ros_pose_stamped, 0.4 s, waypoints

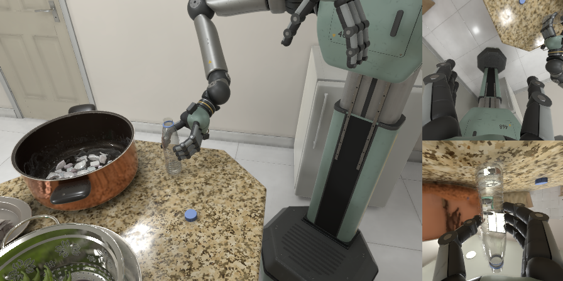R 574 -290 93, 93 12 -35, -13 99 0, 38, tips 0 -28 144, 23 26 146, 0 28 146, -23 28 146. L 411 11 411, 0 0 -100, 0 -100 0, 126, tips 0 76 145, 23 -74 147, 0 -74 147, -23 -74 147. Camera 960 270 610, -56 -58 -59, -71 70 -2
right_pose: {position: {x: 0.5742, y: -0.2901, z: 0.0930}, orientation: {x: -0.054, y: 0.821, z: 0.037, w: 0.567}}
right_gripper: {position: 0.0380}
right_thumb: {thumb_x: 0.0000, thumb_y: -0.0280, thumb_z: 0.1442}
right_index: {index_x: 0.0230, index_y: 0.0260, index_z: 0.1461}
right_middle: {middle_x: 0.0000, middle_y: 0.0277, middle_z: 0.1462}
right_ring: {ring_x: -0.0230, ring_y: 0.0277, ring_z: 0.1461}
left_pose: {position: {x: 0.4107, y: 0.0112, z: 0.4112}, orientation: {x: -1.000, y: 0.000, z: 0.001, w: 0.001}}
left_gripper: {position: 0.1261}
left_thumb: {thumb_x: 0.0000, thumb_y: 0.0757, thumb_z: 0.1449}
left_index: {index_x: 0.0230, index_y: -0.0740, index_z: 0.1466}
left_middle: {middle_x: 0.0000, middle_y: -0.0740, middle_z: 0.1466}
left_ring: {ring_x: -0.0230, ring_y: -0.0740, ring_z: 0.1466}

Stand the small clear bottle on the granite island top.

right_pose: {position: {x: 0.5742, y: -0.2901, z: 0.0890}, orientation: {x: -0.054, y: 0.821, z: 0.037, w: 0.567}}
right_gripper: {position: 0.0241}
right_thumb: {thumb_x: 0.0000, thumb_y: -0.0139, thumb_z: 0.1399}
right_index: {index_x: 0.0230, index_y: 0.0195, index_z: 0.1446}
right_middle: {middle_x: 0.0000, middle_y: 0.0203, middle_z: 0.1446}
right_ring: {ring_x: -0.0230, ring_y: 0.0204, ring_z: 0.1446}
left_pose: {position: {x: 0.4109, y: 0.0117, z: 0.4111}, orientation: {x: -1.000, y: 0.000, z: 0.001, w: 0.000}}
